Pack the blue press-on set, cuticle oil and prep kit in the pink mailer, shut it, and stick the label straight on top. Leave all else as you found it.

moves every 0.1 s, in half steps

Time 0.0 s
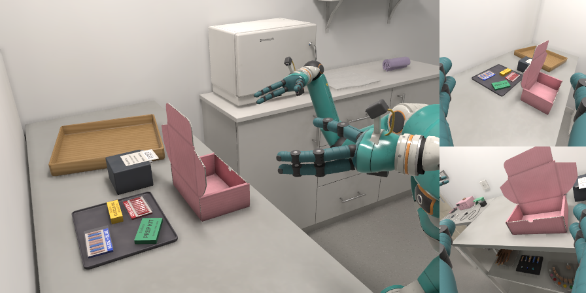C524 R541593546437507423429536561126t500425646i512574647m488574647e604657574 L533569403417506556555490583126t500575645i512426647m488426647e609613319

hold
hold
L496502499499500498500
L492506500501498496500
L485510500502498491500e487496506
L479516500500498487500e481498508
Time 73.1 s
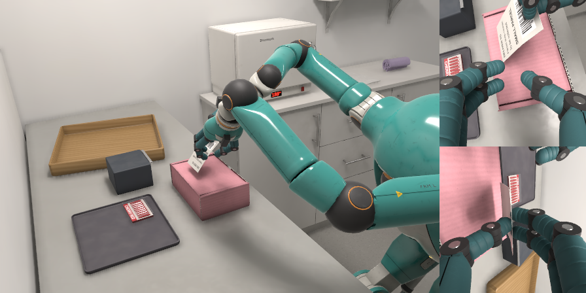C524 R490608499430557458448418475000t500491644i512506646m488505646e565574591 L489607475468577556595523522018t500518645i512483647m488483646e554602401

R499502498
R497508482
R495518470
R501534481
R510544497501502498500
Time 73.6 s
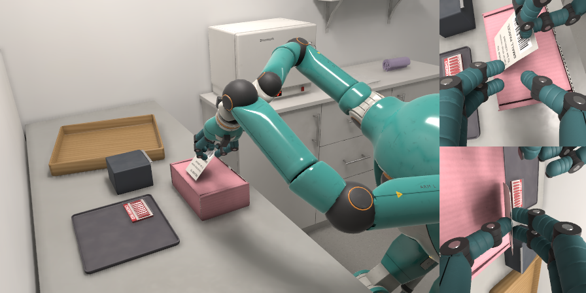C524 R490613495430557458448418475000t500491644i512506646m488505646e562571588 L489607475468577556595523522018t500518645i512483647m488483646e554602401

R515544508503502495500
R517538508504500493500
R514530506503498491500
R510524505503500491500
R505514503503500495500
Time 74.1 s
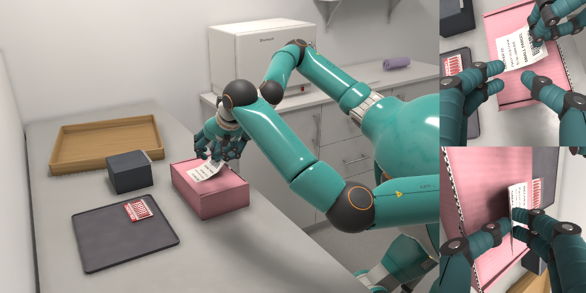C524 R494622497434564460443423473000t500491644i512506646m488505646e562573588 L489607475468577556595523522018t500518645i512483647m488483646e554602401

R502504499501500498500
hold
hold
Ri500497499m500496498 L491514513
R500498500t500501500i500499500m500499500 L479530527
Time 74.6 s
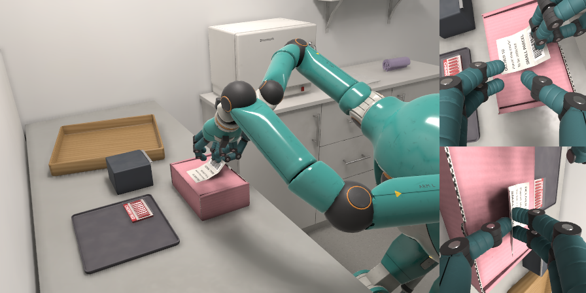C524 R494622497434564460442423472000t500491644i512506646m488505646e562572588 L488609477468577556595523522018t500518645i512483647m488483646e554603402

R498498501t500499500i500501500m500501500 L470544538
R498496501t500498500i500502500m500502500 L469552543500498500500
Rt500496500i500504500m500504500 L475556535
R502498499t500495500i500505500m500505500 L482556522
Rt500492500i500507500m500508500 L491550511
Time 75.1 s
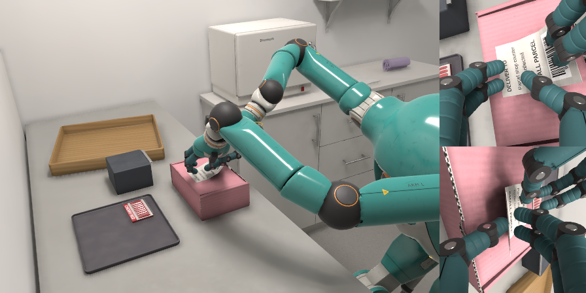C524 R494621497434564460442423472006t500487644i512510646m488509646e562572588 L481624485468577555595523523018t500518645i512483647m488483646e553607410

Rt500492501m500507501 L497544503
Rt500493501i500504501 L500534500e503532497
R500500500t500496501 L500536500500498500500e503530497
R501500502i500502501e499508504 L500536500t500505503
R502500501i500501500m500501500 Lt500506503m500502501
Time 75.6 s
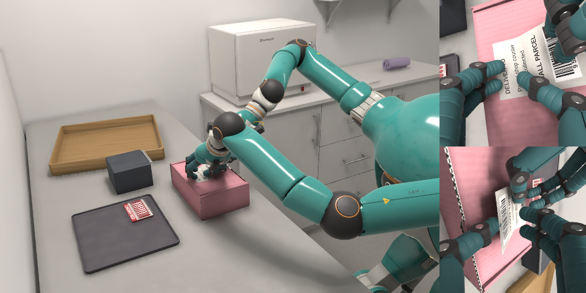C524 R495621497434564460442423472020t500478646i512515647m488515647e562573588 L481627486466575557594525524014t500513643i512483647m488481646e553613409

R510498505 Lt500508503
R517494508t500501500 Lt500509504
R523492514t500503500 Lt500509503m500504501
R528488517t500504499
R530486516t500504498 Lt500507503
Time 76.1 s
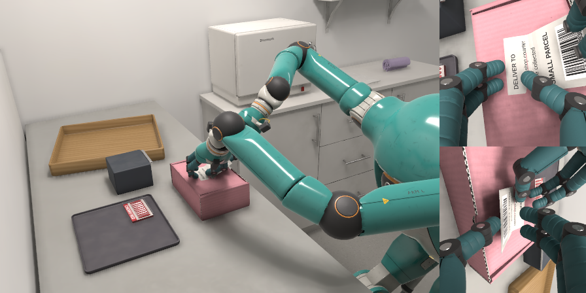C524 R500620499434564460442423473021t500478647i512516647m488516647e564575592 L482626487467575557594524524018t500518645i512483647m488483647e553613409

R527486515t500504498 Lm500504500
R518490511 Lm500502500
Rt500505497 L491538492
hold
Rt500502500 Lt500506503
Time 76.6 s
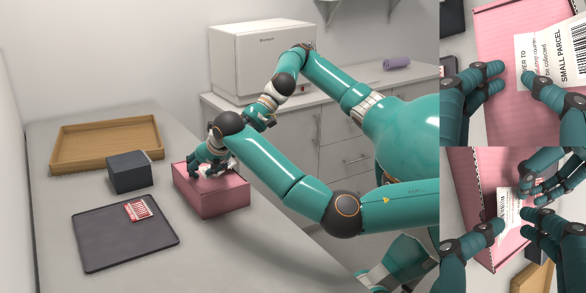C524 R503618501434564460442423472016t500483644i512516647m488516647e567578595 L482626487467575557594523524017t500518645i512483647m488484647e553612410

R496502499 Lm500501500
hold
R493504498 Lm500501499
R491504498
R491504498 Lt500507503m500501499
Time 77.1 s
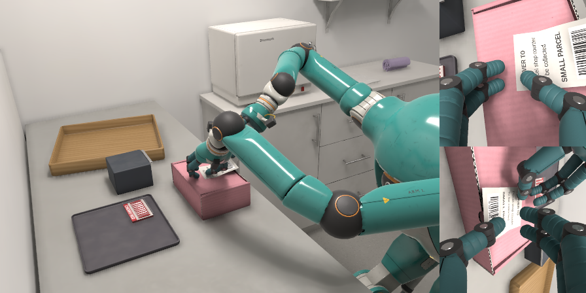C524 R503618501434564460442423472016t500483645i512516647m488516647e566577595 L482626487467575558594523524017t500517645i512483647m488484646e553613409

hold
hold
Lt500508503
R496502501
R504506505496498499500 Lm500499500
R511508507490494501500 Lt500509504
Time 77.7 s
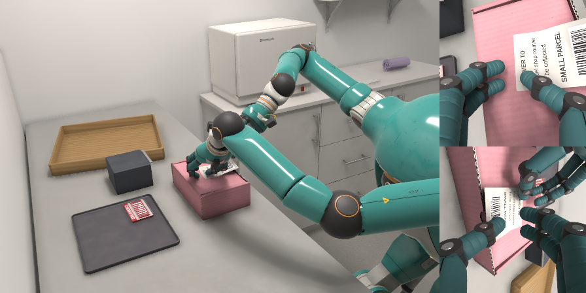C524 R504618501435563458443422474016t500483645i512516647m488516647e567578595 L482626487467575558594523524017t500517645i512483647m488484646e553613410

R513510509486494502500
R513512509485494500500
R510520505487494500500
R503528503488494501500 Lt500510503
R499532502488494501500
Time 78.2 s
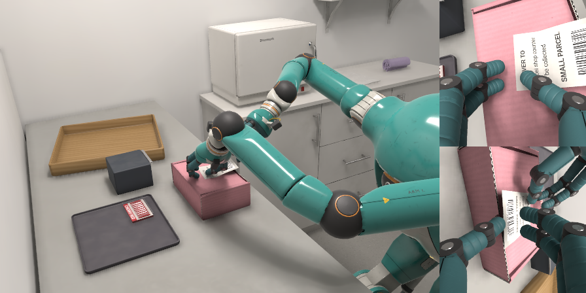C524 R507623503436556447445419480016t500483645i512516647m488516647e572588603 L482626487467575558594523524017t500517645i512483647m488483646e553612410

R496532501490494501500
R496522499
R496508499
R496502501499500498500
hold
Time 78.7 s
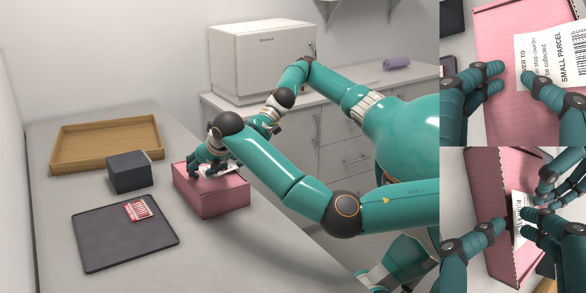C524 R507626503437554443446418482016t500483645i512516647m488516647e574591604 L482626487467575558594523524017t500517645i512483647m488483646e553612410

hold
R482502497
R471502494
R469504494
R476504495 Lt500509503
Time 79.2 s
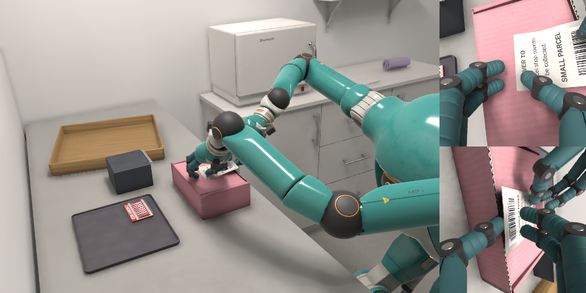C524 R502626502438554444445418482016t500483645i512516647m488516647e572588602 L482626487467575558594523524017t500517645i512483647m488483646e553612410

R484502496
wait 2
Lt500509503
Ri500496500m500495500
Ri500495500
R496504501i500495500m500494500
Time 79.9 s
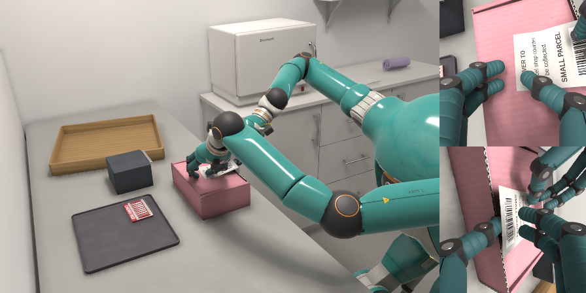C524 R502626502438554443445418482014t500483646i512514647m488514647e571587602 L482626487467575558594523524017t500517645i512483647m488483646e553612410

Ri500495500m500494500 Lt500509503
Ri500495500m500494500
Ri500495500m500494500
Rt500501500i500497500m500499500
Rt500505499i500498499m500497499 Lm500500501
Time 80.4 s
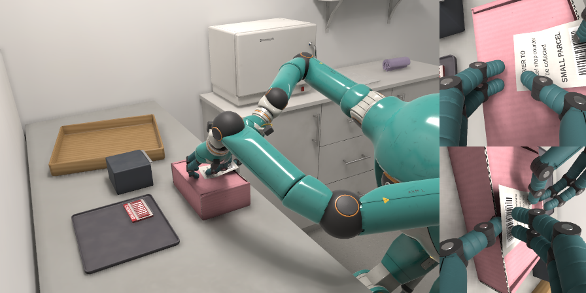C524 R502626502437554443446418482006t500483646i512506647m488505647e571587602 L482626487467575558594523524017t500517645i512483647m488483646e553613410

Rt500503500i500498500m500499500
R496502499t500502499i500499499m500498499
Rt500504498i500497499m500496498
Rt500505498i500497499
Ri500497499m500496499
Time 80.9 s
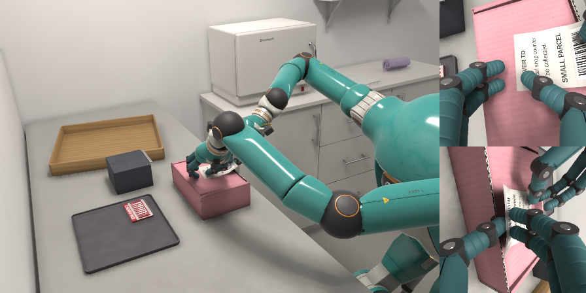C524 R501626502437554443446418482000t500487645i512503645m488503646e571587602 L482626487467575558594523524017t500518645i512483647m488484647e553612410

Rm500497499 Lt500508503
Rt500502500i500499500 Lm500499501
Rt500503499
Ri500498499m500497498 Lm500498500
hold
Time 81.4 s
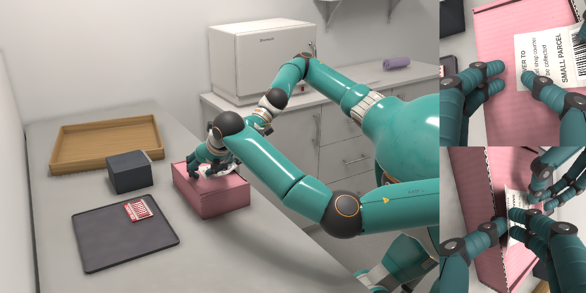C524 R502626502437554443446418482000t500487645i512503646m488503646e571587602 L482626487467575557594523524017t500518645i512483647m488484647e553612410

Rt500504499i500497499m500496499
Lt500508503
hold
Rt500504498i500497499m500495498 Lm500499501
R498504501
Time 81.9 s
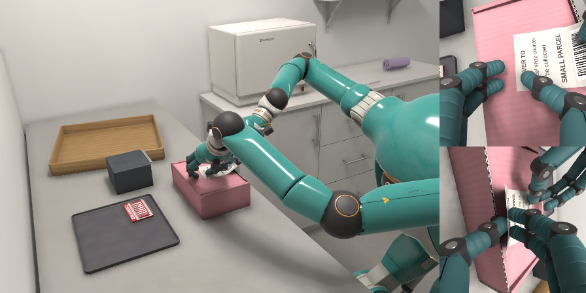C524 R502626502437554443446418482000t500488645i512503646m488502646e571587602 L482626487467575558594523524018t500517645i512483647m488483646e553613410

hold
Lt500507504
Rt500506498i500497499m500494498
Rt500505498m500495498
Rm500494498 L491526492t500508503
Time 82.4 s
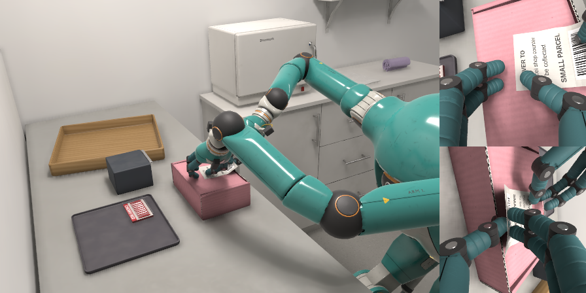C524 R502626502437554443446418482000t500488645i512502646m488502647e571587602 L482626487467575558594523524017t500517645i512483647m488482647e553612409

Rt500506498i500496498m500494497 L491508492m500501500
Rt500504499i500497499m500495498 L497494488
R498500501 L511482482
Rt500504498 L524480470t500503500
Rt500505498i500496498 L529490450t500496498
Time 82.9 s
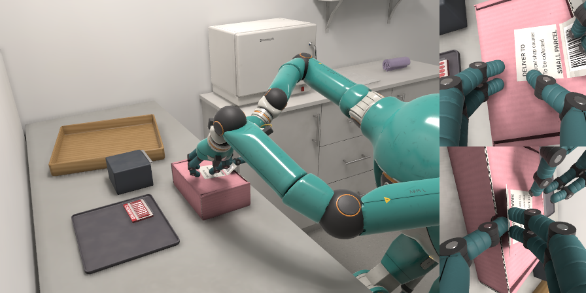C524 R501626502438554443445418482000t500488645i512502646m488502646e571587602 L484623483467576556594523524024t500524648i512483647m488483647e553611406

R499496498 L526508446t500494498
R499488498 L518520463t500495498
R497480497 L509524483
R493476496 L503522495
R488476493 L499516498
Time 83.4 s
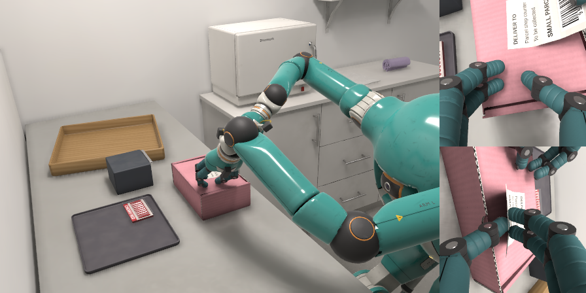C524 R500622501438554444445418482000t500488645i512502646m488501646e571586601 L489626474467576556594523524018t500518645i512483647m488482647e556616396

R485480492
R486484494
R488488493t500507497i500495498m500494497 Lt500501501m500501499
R490490495t500508497i500494497
Lm500502499
